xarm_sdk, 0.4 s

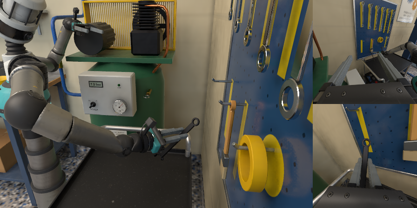R 404 -531 1033, 99 -10 -13, -14 -91 -39, 17. L 372 105 1341, 24 -96 -12, -96 -25 12, 80. Camera -61 -1003 1434, 55 73 -40, 80 -60 -1
right.set_servo_cartesian([403.5, -531.1, 1033.1, -108.2, -65.9, -78.9])
right.set_gripper_position(185)
left.set_servo_cartesian([371.9, 104.7, 1341.5, 136.4, -80.1, -32.1])
left.set_gripper_position(850)

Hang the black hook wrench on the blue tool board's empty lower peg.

right.set_servo_cartesian([454.6, -514.8, 1085.5, -86.1, -76.0, -114.7])
right.set_gripper_position(2)
left.set_servo_cartesian([371.8, 105.0, 1341.4, 136.3, -80.2, -32.1])
